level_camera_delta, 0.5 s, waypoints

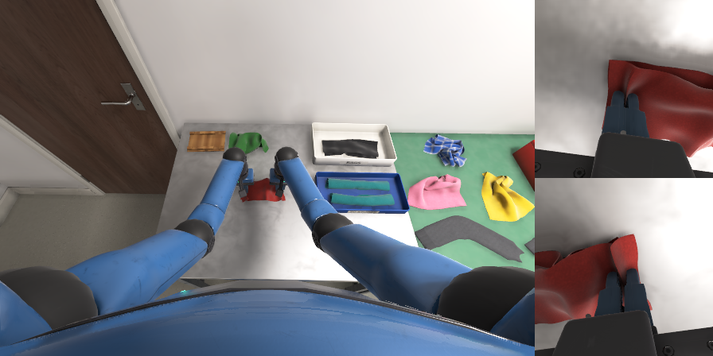R 50 880 454, -6 100 0, 100 6 0, 8. L -93 880 453, 7 100 0, 100 -7 0, 2. Base. Head 0 60. Camera 896, 0 87 50, 100 0 0

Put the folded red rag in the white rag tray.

R505494500500500500500 L495494500500500500498 B500500500
